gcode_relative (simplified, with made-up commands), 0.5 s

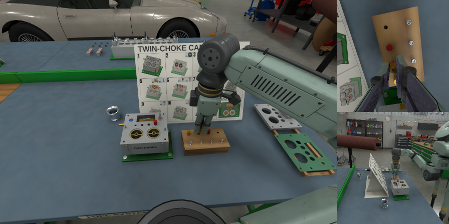R 562 -19 941, 0 0 -100, -99 -10 0, 10. Base. Head 13 45. Camera 236 18 1316, 69 15 -70, 22 -98 0

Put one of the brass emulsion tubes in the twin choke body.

G91 G1 X-2.2 Y9.6 Z46.1 A0.0 B0.0 C-0.4 S7.2
